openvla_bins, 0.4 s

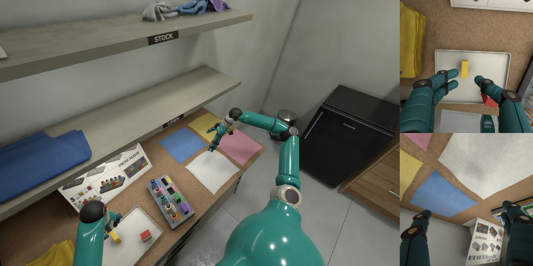R 59 43 1090, -57 62 55, 8 70 -71, 126, tips 0 -75 146, 12 74 147, -12 74 147. L -370 397 736, -16 63 76, 63 -52 57, 29, tips 0 24 146, 12 -22 147, -12 -23 147. Base. Camera 949, 5 -71 -70

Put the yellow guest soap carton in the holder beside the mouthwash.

128 128 128 128 128 128 255 128 128 128 128 128 128 128 128 128 125 153 151 128 128 128 58 128 128 128 128 128 128 128 128 128 128 128 128
